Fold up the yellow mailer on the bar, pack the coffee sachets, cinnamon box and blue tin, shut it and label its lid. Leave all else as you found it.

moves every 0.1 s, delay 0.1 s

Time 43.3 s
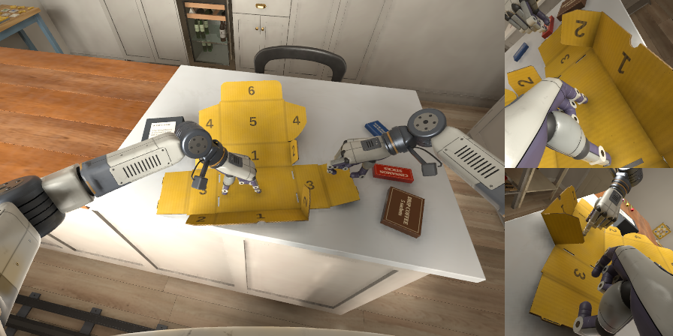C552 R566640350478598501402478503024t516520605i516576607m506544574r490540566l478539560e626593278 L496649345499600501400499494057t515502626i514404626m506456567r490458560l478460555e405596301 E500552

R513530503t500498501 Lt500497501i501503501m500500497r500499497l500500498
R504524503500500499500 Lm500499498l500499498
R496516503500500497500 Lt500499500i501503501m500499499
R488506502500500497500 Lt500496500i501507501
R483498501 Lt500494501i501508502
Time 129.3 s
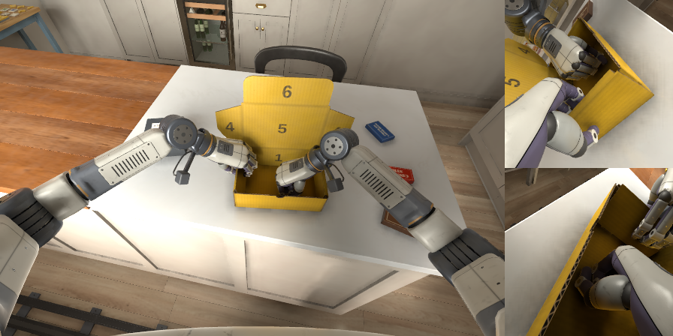C552 R530655344505600494400505506000t534565602i521542563m505540564r490538559l478538555e601615285 L494642357513596524401511510013t515463621i521436623m505435622r488429622l472427609e404600297 E500552

L502502501501499504500t505469485i499522493m500507499r500506500l500506500
L502502502501499504500t505469484i499522492m500507498r500505500l500504500
Rt500491509 L501503502501499504500t505468484i500522491m500507497r500504500l500504500e500495504
L501503503i500522491m500508497r500504500l500504500
L501503502500500502500i499522491
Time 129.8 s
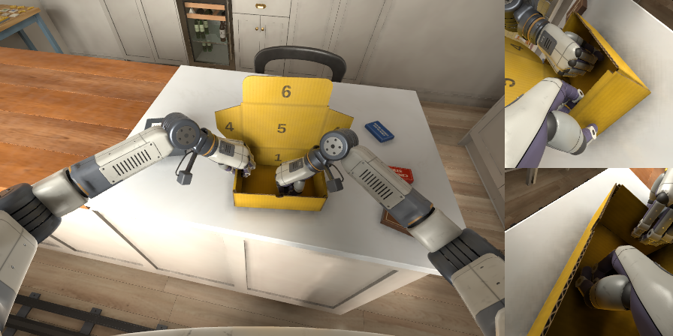C552 R530655344505600494400505506000t534565601i521542563m505540564r490538559l478538555e601615286 L492642357506596526400504508006t514460621i522439624m504438623r488438622l472436609e403598298 E500552

Rt500491509 Lr500507497
hold
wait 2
L501503503
L500502503499501496500
L499502503499502492500m501508497r501505498
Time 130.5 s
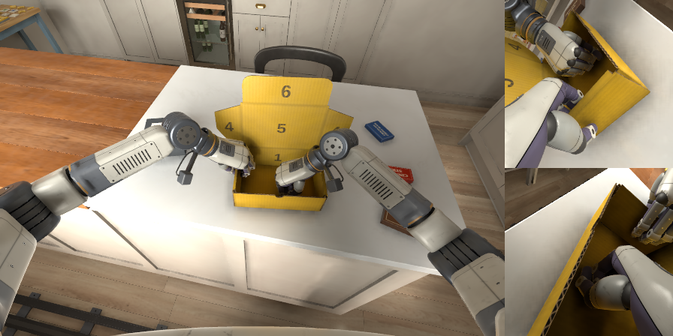C552 R529655344505600494400505506000t534565601i521542563m505540564r490538559l478538555e601615286 L492643357505596526400503508006t513459621i520439624m504439623r487440621l472438609e403597299 E500552

L499501503499503489500
L499500503499503489500
L499499503499503488500t506472485i500522490m500509495
L499498503500502489500l501502500
L499497502499502489500
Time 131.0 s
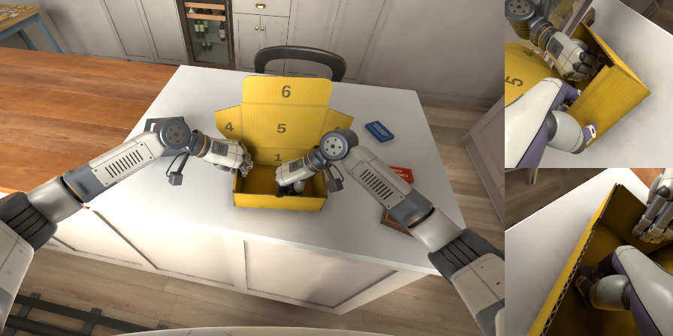C552 R529655344505600494400505506000t534565601i521542563m505540564r490538559l478538555e601615286 L492642357522595524403519513005t514459621i523439625m505439623r488439621l472438609e401601295 E500552

L499497501499503490500
Lt502471485
L500497500500501497500
Rt499491510 Lt501472485i491522489
hold
